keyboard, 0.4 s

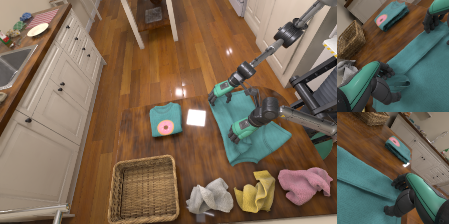R 129 758 532, -1 100 0, -100 -1 -6, 61, tips 15 9 125, 21 85 125, 4 85 126, -13 86 122, -28 87 109. L 193 741 333, 25 97 2, 97 -25 7, 52, tips 15 -14 124, 21 -80 126, 4 -80 126, -13 -81 122, -28 -83 110. Base. Camera 1556, -17 82 55, 98 20 0

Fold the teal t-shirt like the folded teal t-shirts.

R> x1 index 0 0 1 L> d12 f2 w3
